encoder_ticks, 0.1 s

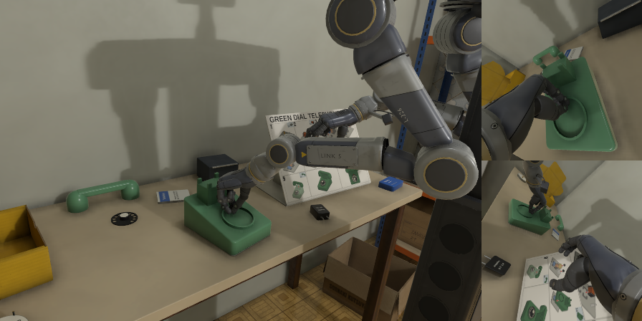R joints -51 -26 31 124 45 -54 -52, 330 -42 192, 30 20 -93, 36 88 30, 63, tips 14 7 125, 24 85 125, 6 86 126, -9 40 66, -21 39 59. L joints 24 -33 0 114 -1 -37 4, 319 298 76, 11 3 -99, -89 -44 -11, 0, tips 15 -41 124, 24 -48 125, 6 -50 125, -10 -40 59, -21 -40 54. Torso joints 720. Base. Camera -301 748 489, 75 -57 -34, -59 -81 5
1466,1750,2399,3460,2563,1435,1455,63,14,7,125,24,85,125,6,86,126,-9,40,66,-21,39,59,2317,1668,2046,3340,2036,1631,2089,0,15,-41,124,24,-48,125,6,-50,125,-10,-40,59,-21,-40,54,720,0,0,2048

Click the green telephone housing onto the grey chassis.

1466,1752,2400,3459,2562,1434,1456,63,15,7,125,24,86,125,6,86,126,-10,40,66,-21,40,60,2316,1671,2049,3325,2038,1643,2087,0,16,-43,123,24,-48,125,6,-50,125,-10,-41,60,-21,-40,54,720,0,0,2048
